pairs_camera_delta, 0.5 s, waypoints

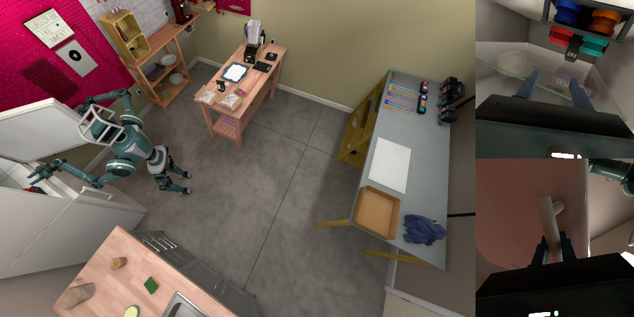R -1353 -341 1366, -6 91 -41, 100 4 -6, 22. L -1525 159 1170, -73 64 -25, 68 66 -30, 60. Base. Camera 1476, -4 -42 -91

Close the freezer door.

R: position x=-3 y=+0 z=+0 rotation rx=+0.1 ry=+0.5 rz=+0.9 grip=-22 | L: position x=+19 y=-131 z=+61 rotation rx=+0.4 ry=+7.2 rz=+16.1 | base forward=+0 left=+0 turn_left=+0.0
